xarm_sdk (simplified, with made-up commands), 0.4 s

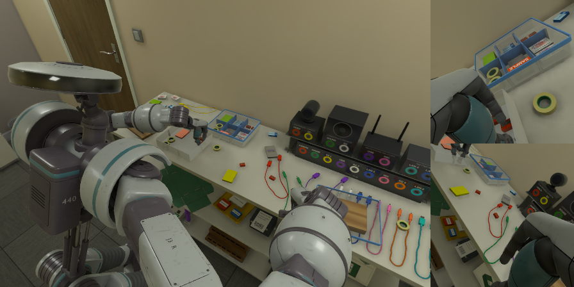R 392 -567 164, 1 -1 -100, 87 50 0, 19, tips 21 31 153, 23 86 155, 9 55 93. L 656 55 41, 1 0 -100, -100 -9 -1, 9, tips 21 -37 154, 23 -79 155, 9 -54 93. Base. Camera -162 -666 943, 60 46 -65, 58 -82 -5
right.set_servo_cartesian([392.1, -567.4, 163.6, 179.9, 0.7, 119.7])
right.set_gripper_position(135)
right.move_thumb(21.4, 30.8, 153.4)
right.move_index(22.6, 85.6, 154.7)
right.move_middle(8.5, 54.6, 93.1)
left.set_servo_cartesian([656.4, 55.1, 40.5, -179.6, -0.3, -84.8])
left.set_gripper_position(67)
left.move_thumb(21.1, -37.1, 153.6)
left.move_index(23.3, -79.2, 154.6)
left.move_middle(8.6, -54.4, 92.6)
base.move(0.0, 0.0, 0.0)

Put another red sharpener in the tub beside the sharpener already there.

right.set_servo_cartesian([391.9, -567.2, 163.7, 179.9, 0.7, 119.7])
right.move_thumb(21.6, 30.6, 153.4)
right.move_index(22.1, 85.3, 154.7)
right.move_middle(8.5, 54.5, 93.2)
left.set_servo_cartesian([649.3, 55.9, 35.2, -179.6, -0.3, -84.7])
left.move_thumb(21.1, -37.2, 153.6)
left.move_index(23.2, -79.2, 154.6)
left.move_middle(8.6, -54.8, 92.0)
base.move(-0.1, -0.1, 0.0)
